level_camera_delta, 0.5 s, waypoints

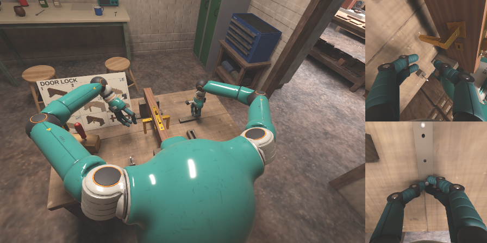R 174 812 782, 0 100 0, -34 0 94, 0, tips 0 -9 145, 12 9 147, -12 5 145. L -187 709 591, 57 79 -22, 74 -61 -30, 30, tips 0 24 145, 12 -23 147, -12 -23 147. Base. Camera 856, 8 75 66, 99 -11 0

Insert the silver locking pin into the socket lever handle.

R500474500t500504498i500493497m500500500 L500500501500500500501t500501500i500500500m500499500 B500500500
